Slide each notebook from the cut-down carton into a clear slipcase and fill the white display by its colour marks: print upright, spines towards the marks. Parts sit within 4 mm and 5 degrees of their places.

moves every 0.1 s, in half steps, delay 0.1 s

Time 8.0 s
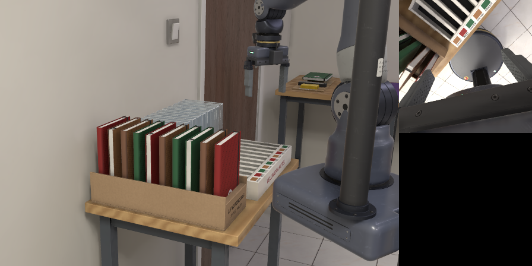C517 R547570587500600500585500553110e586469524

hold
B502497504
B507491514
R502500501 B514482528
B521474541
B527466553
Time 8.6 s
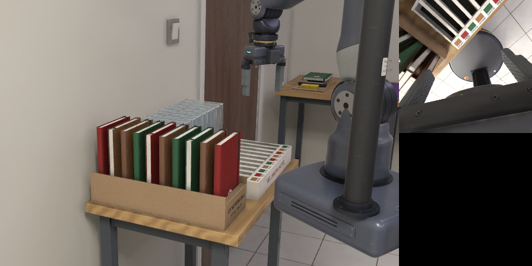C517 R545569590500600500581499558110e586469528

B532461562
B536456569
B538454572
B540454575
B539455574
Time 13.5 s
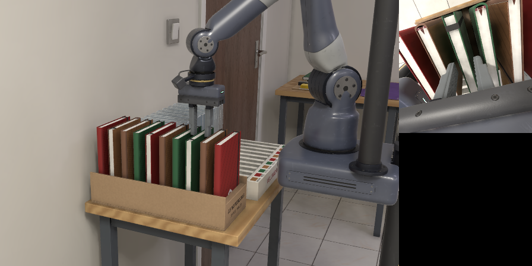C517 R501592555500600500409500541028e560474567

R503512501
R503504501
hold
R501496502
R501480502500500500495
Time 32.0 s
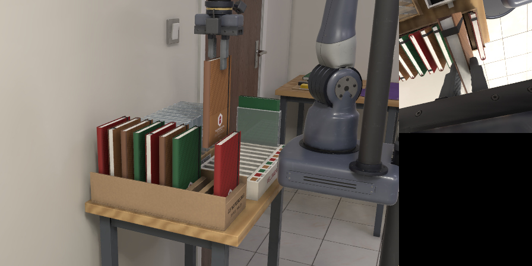C517 R511545555500600500591500459017e592469575

R493478584500474500500
R489492609500462500500
R490500621500458500500
R487500626501456502500
R487500626503456501500
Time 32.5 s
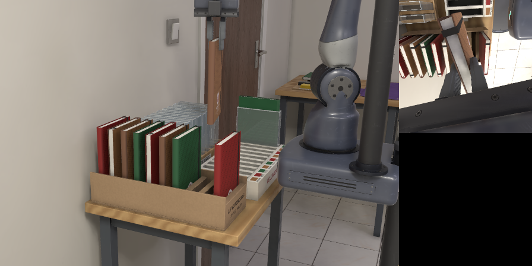C517 R510538579500600499599500485017e594469574

R488498628502454499500
R487500626502454499500
R485500627503456501500
R487500626503456501500
R487498626500454500500
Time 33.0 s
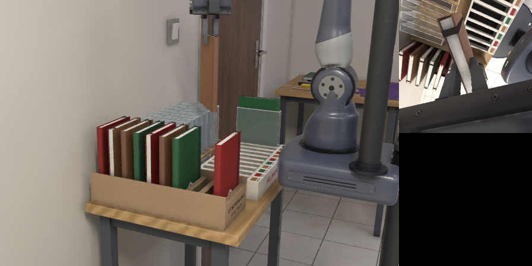C517 R507538613500600500596500527017e584469578

R488498628500454500500
R486500629502454499500
R487500626502456499500
R486500624500456500500
R487504626501456502500
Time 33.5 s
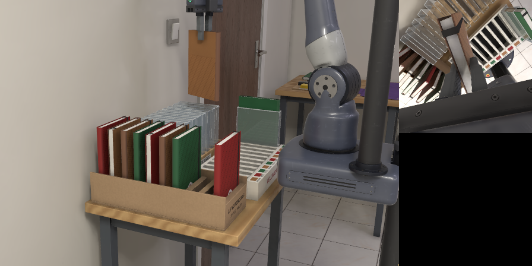C517 R504538646500600500577500564017e569473593

R488510617503458501500
R490524606502462499500
R493538590502468499500
R495540568501476502500
R497532548501484502500
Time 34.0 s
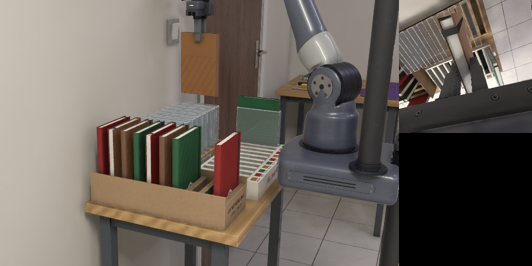C517 R502543677501600500549500587017e557484613

R498518524500492500500
hold
hold
hold
hold
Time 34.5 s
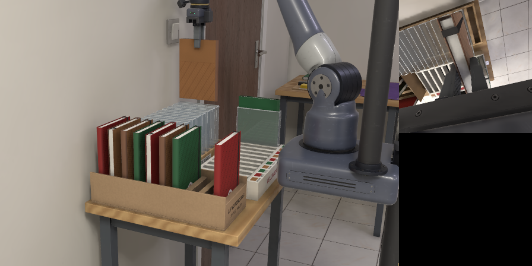C517 R501548683500600500542500591017e555488618

hold
R503496497
R502494495
hold
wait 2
R503510501
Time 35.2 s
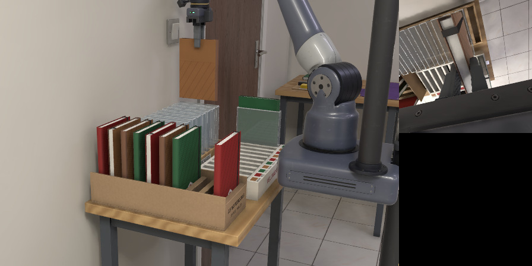C517 R501548683500600500542500591017e555488617

R503522501
R503524501500498500500
R502520499
R502532499
R501548497
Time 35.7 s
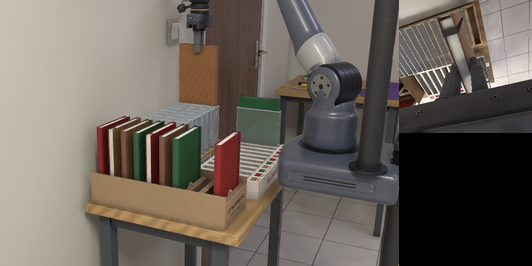C517 R501553683500600500541500591017e554488618

R503568497
R503580497
R502586499
R502586499
R503584497
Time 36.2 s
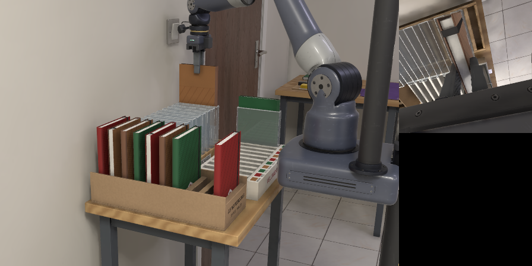C517 R501573683500600500541500591017e553491620

R503582497500502500500
R501570497
R502550499
R502526499
R504516499500500500514
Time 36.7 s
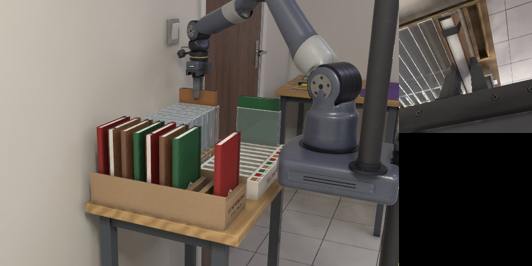C517 R501594683500600500542500591017e549496624

hold
hold
hold
hold
hold
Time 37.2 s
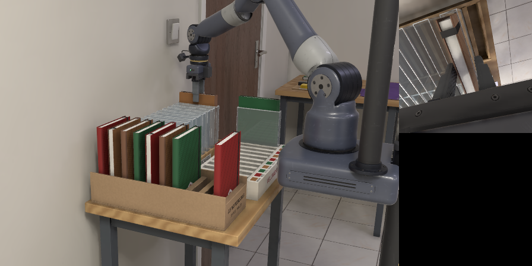C517 R501596683500600500542500591031e548497625

R501500497
hold
hold
R502498499
hold
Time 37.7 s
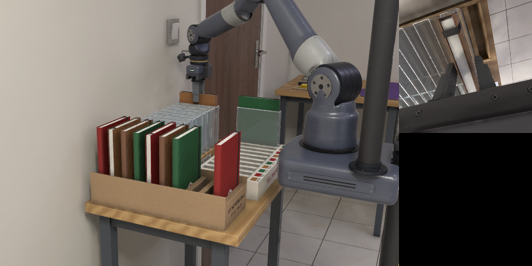C517 R501596683500600500542500591031e548497625

R502506499
R502518499
R502530499
R502534499
R502530499
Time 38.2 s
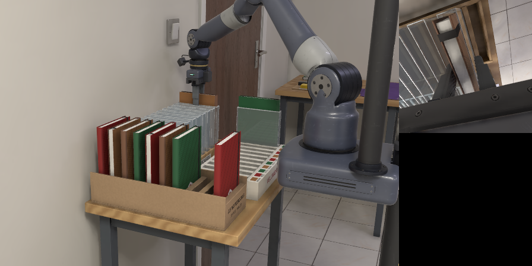C517 R501601683500600500542500591031e547499626

R502524499500500500490
R502514499
hold
hold
hold
